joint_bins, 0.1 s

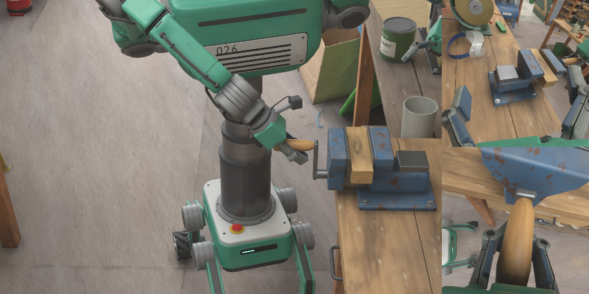R joints 137 11 37 103 7 -21 116, 517 6 985, 18 63 -75, 96 -27 0, 0. L joints 159 -15 -42 130 -78 84 -107, 476 318 1128, 73 -59 -35, -45 -80 40, 116. Torso joints 233. Camera 1750 -424 2006, -78 16 -60, 22 97 -3

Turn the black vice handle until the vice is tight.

120 128 127 116 127 123 124 0 129 128 128 128 127 128 129 255 127
